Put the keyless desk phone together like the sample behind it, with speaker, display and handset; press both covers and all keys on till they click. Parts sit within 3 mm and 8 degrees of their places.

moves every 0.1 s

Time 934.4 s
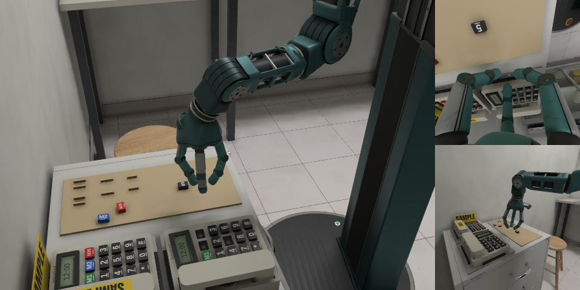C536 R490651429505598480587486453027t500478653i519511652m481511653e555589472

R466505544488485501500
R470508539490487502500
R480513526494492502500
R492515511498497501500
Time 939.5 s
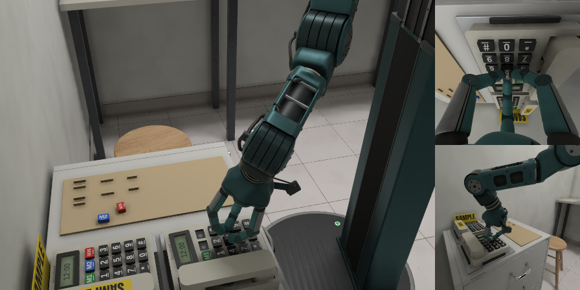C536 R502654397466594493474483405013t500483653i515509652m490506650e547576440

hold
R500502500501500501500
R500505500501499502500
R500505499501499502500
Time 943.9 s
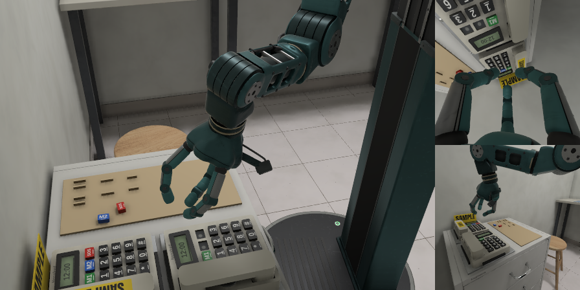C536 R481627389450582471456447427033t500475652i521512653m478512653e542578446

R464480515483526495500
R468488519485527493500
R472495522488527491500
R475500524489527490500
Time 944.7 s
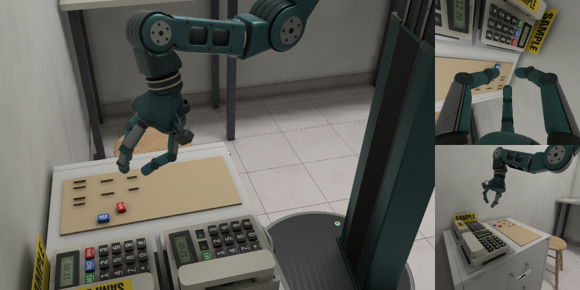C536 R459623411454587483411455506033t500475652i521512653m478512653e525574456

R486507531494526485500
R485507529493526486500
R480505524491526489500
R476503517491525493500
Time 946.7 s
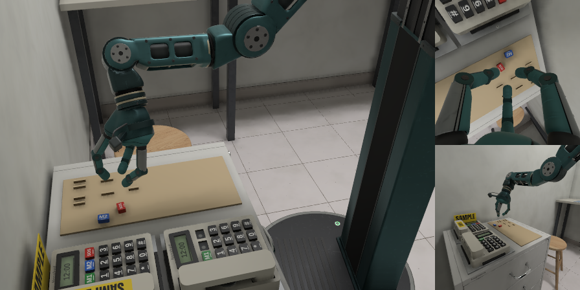C536 R446645427468594488425483564033t500475652i521512653m478512653e514583465

R500521500e501522500
R500521500e501522500
R500521500e501522500
R500520500e501522500
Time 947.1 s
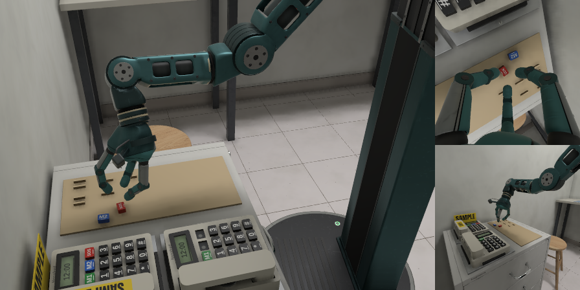C536 R446655427468594488425483564033t500475652i521512653m478512653e514592465

R500516500e501522500
R500509500e501514500
hold
hold
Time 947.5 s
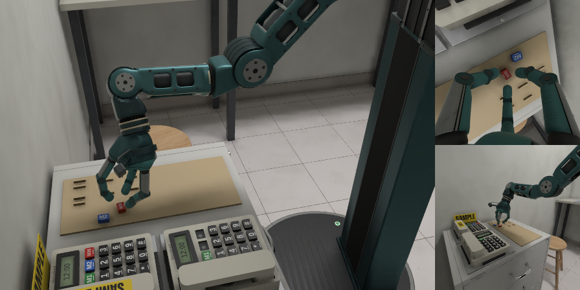C536 R446659427468594488425483564033t500475652i521512653m478512653e514599465

hold
hold
R495506501
R491512501
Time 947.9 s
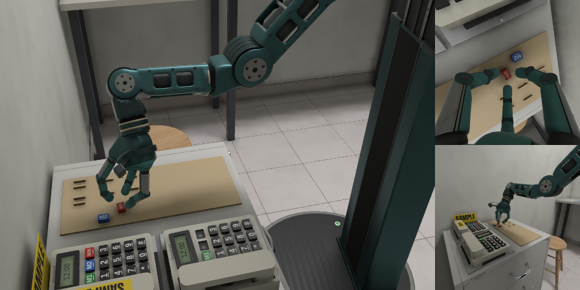C536 R445660427468594488425483564033t500475652i521512653m478512653e513598465

R490513501
R492511500
R496509500500500501500
R499507501
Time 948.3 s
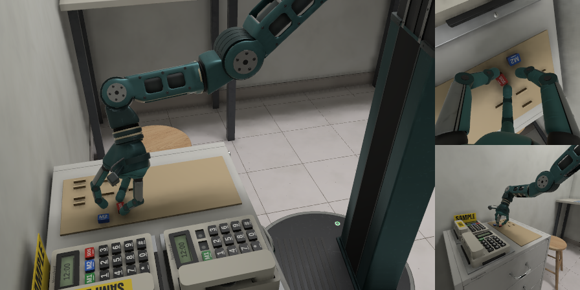C536 R442665427468594488425483564033t500475652i521512653m478512653e509593464

hold
R500501500
Rt500503500i497498500m503498500
Rt500505500i495497500m505497500
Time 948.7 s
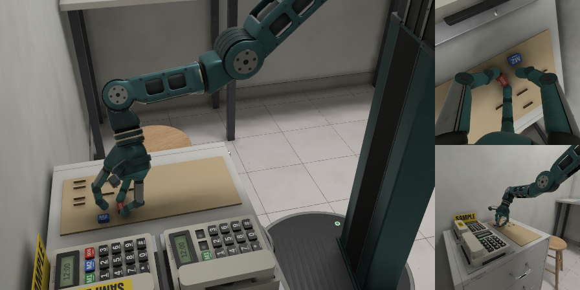C536 R442666428468594488425483564032t500475652i521512653m479512653e509593464

hold
Rt500502500i496498500m502499500
Rt500503499i496498498m505497498
Rt500505498i494497497m508495496
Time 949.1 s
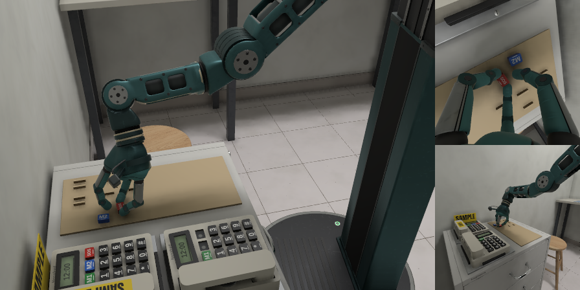C536 R442666428468594488425483564025t500478653i516509653m481511653e509593464

Ri495497497
Rt500507498i496498498m508495497
Rt500506498i499499499m507496497
Rt500504499i501501501m505497498
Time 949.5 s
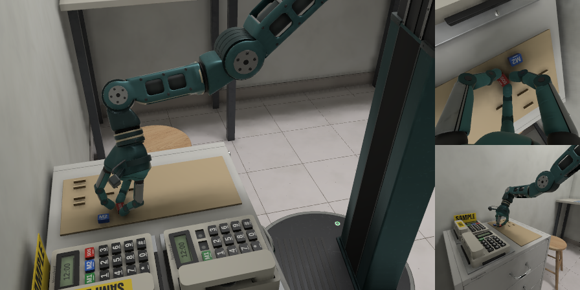C536 R442666428468594488425483564019t500479653i511506650m482510653e509593464

Rt500504498
R499499500
R499493500
R501484499
R509473495
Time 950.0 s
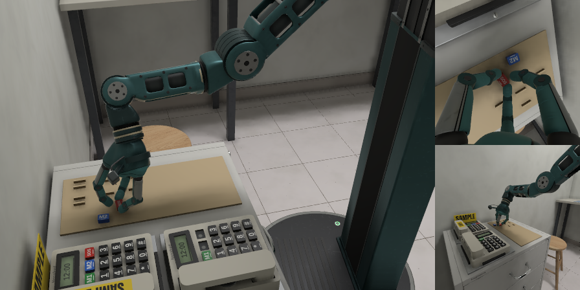C536 R442662427468594488426483564021t500478652i512507651m482510653e510595465

R519467490499501500500
R533474483499503500500
R543486477500504500500
R548495474500504500500t500505499m505496498
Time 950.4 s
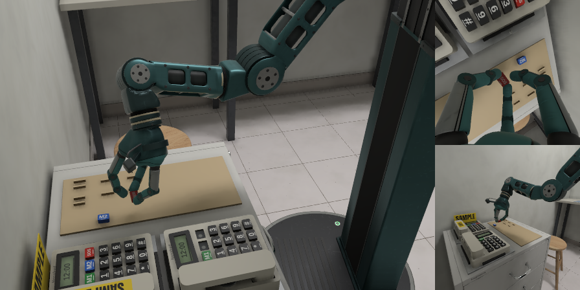C536 R455652420467594489428483567021t500478652i512507651m482510653e522604463

R549499473500504500500t500506498i499499499m506496497
R549501474499504500500m507495497
R548501474499503500500m506496497
R545503476499503499500t500505498i501500500
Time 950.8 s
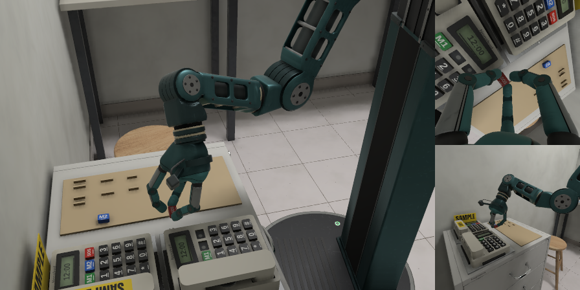C536 R476651408466594490432483571020t500479653i511506650m482510653e537612461

R538506479499503500500t500504499i501501501m505497498
R523511487500502500500
R509513495t500504498
R501509500
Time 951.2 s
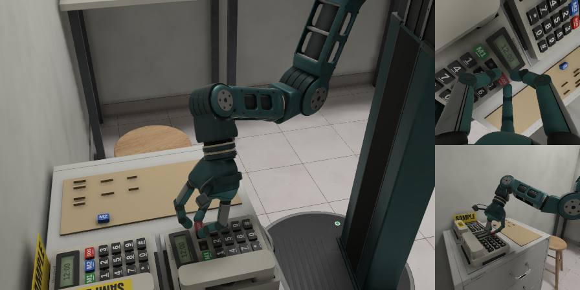C536 R487655402466594491435483574021t500478653i512507651m482510653e544614461

R500504501
hold
hold
hold
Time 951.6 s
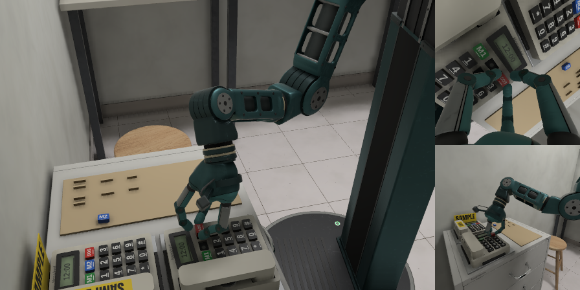C536 R487656402466594491434483574021t500479652i512507651m482510653e545614462

hold
R499501500
R500503499
R500503499
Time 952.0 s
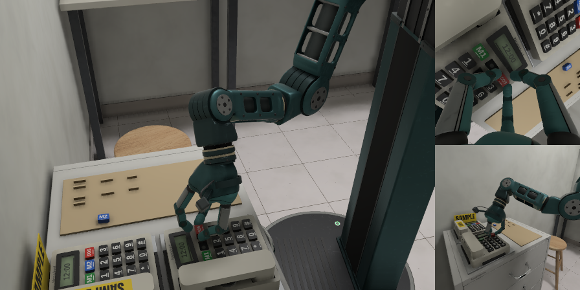C536 R487657402466594491434483574021t500479652i512507651m482510653e545614462

R500502500t500503499m503497499
R500501500t500501500m501499500
Rt500499500m499500500
Rt500499500i501501500
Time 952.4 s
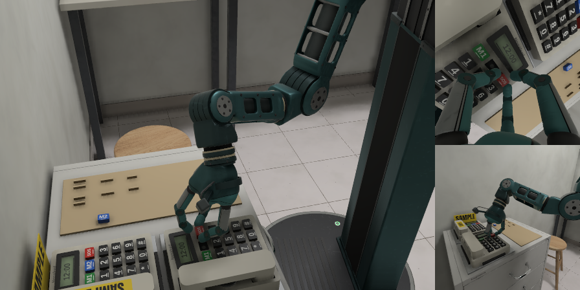C536 R487658402466594491434483574023t500477653i512507651m481511653e545614462

Rt500498499i502501500m498501499
Rt500498500i503502500m498501500
Rt500497500i503502500m497501500
Rt500499500i505503501
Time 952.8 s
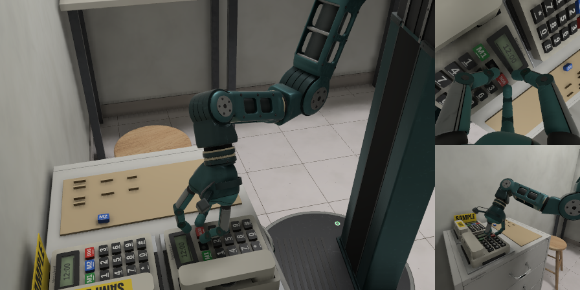C536 R487658402466594491434483574028t500474652i516509651m479512653e545614462

hold
Rt500501500
hold
Rm498501500
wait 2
R500496500
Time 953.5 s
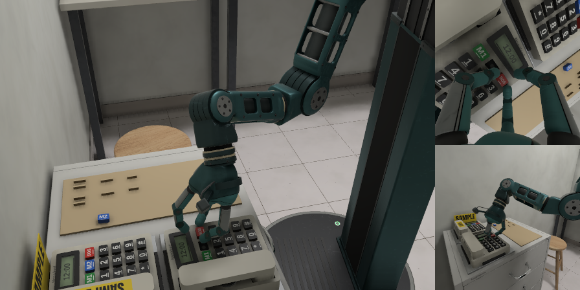C536 R487658402466594491434483574031t500475652i519511652m478513653e545614462

R500492500501500499500t500503500i499500501m502499500
R500494500502500494500t500505500i498499501m504497500
R501499500503500488500t500505500i497498501m505497500
R501501500504500485500t500505500i496498500m505497500
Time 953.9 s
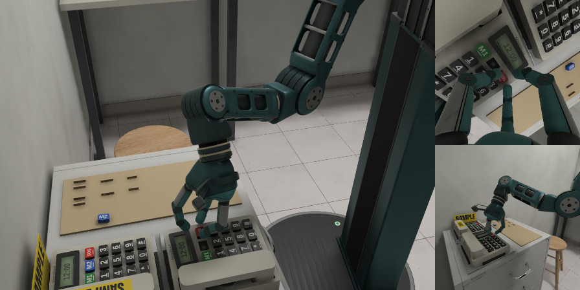C536 R488656402472596493433486573027t500479652i518510653m480512653e541612459

R502501501505500484500t500505500i495497500m505497500
R502501501504500485500t500505500i495497500m505497500
R502500501504500486500t500505500i495497500m505497500
R501500500502500491500t500505500i495497500m505497500
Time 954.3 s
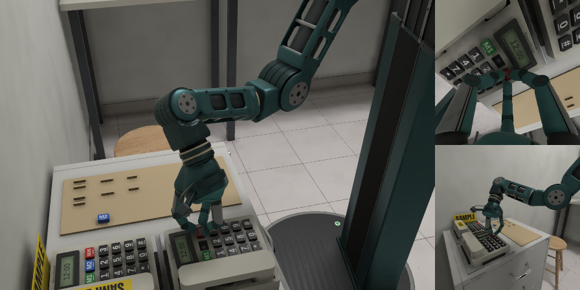C536 R489656402497600499431499573012t500486652i512507653m486508653e531607455

Rt500505500i495497500m505497500
R500502500t500505500i495497500m505497500
R500504500t500505500i495497499m505497499
R500505500t500505500m505497499
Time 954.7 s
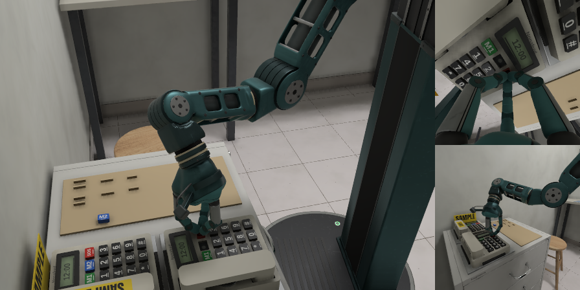C536 R489657402500600499431500573001t500492653i507504653m492505653e530606454

R500505500t500504498i494497497m505497497
R500507500t500507496i490494495m509495495
R500508501m509495495
R501508501
